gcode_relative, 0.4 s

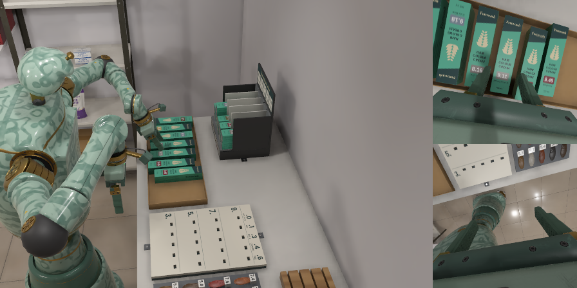R 301 -280 306, 0 0 -100, 0 -100 0, 110. L 410 259 71, 42 -1 -91, 2 -100 1, 54. Base. Camera 439 -1199 1140, 11 80 -60, 99 -13 1

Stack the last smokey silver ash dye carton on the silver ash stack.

T2 G91 G1 X-2.0 Y-0.2 Z-19.3 A0.5 B0.1 C0.0 S50.5
